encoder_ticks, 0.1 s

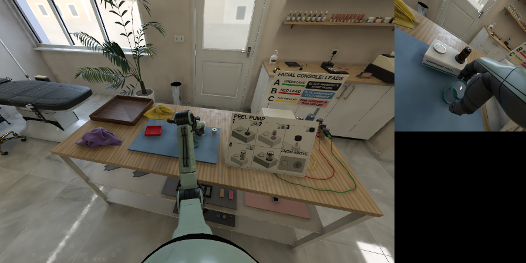R joints -9 36 96 -20 -99 25, 743 49 83, 0 0 -100, 90 -43 0, 72, tips 19 10 149, 30 101 150, 8 102 150, -13 48 79. Torso joints 553. Camera 114 4 691, 75 3 -66, 4 -100 0
1947,2460,3138,1819,916,2336,72,19,10,149,30,101,150,8,102,150,-13,48,79,553

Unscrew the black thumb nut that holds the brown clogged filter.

1946,2464,3138,1815,911,2339,72,19,11,149,30,101,150,8,102,150,-13,49,79,553
